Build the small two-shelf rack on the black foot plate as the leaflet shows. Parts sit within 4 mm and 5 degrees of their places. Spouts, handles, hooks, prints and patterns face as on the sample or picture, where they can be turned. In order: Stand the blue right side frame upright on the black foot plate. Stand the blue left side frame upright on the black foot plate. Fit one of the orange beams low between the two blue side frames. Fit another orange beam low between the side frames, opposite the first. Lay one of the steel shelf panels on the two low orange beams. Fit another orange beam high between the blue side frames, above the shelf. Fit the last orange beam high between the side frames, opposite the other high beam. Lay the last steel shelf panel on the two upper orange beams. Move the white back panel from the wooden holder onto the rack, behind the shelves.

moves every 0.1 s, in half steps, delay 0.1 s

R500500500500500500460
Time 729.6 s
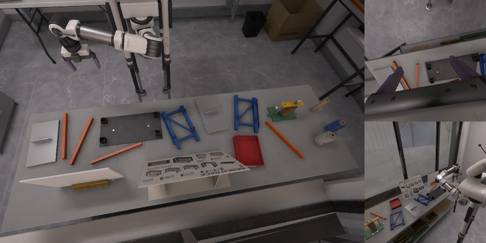C564 R384673408500600501598499519110e472637412

R515508496499500498460
R540518490496498498460
R569532485493496498460
R590540480490496497460
R602546476489496496465
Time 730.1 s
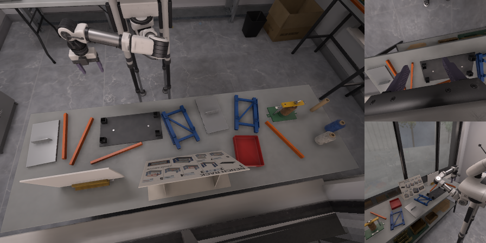C564 R394678405502600497598499520071e478639413

R606548475489496496500
R608550477489496496500
R608548477488494494500
R605548476488494494500
R605548476491496494500
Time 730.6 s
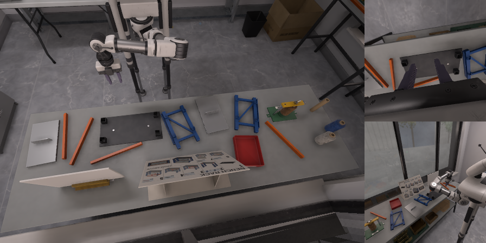C564 R421690399505599487597498524043e502647423

R605548476491496494500
R606548475489494496500
R605548476486494495500
R605548476488496494500
R605546476489496496500
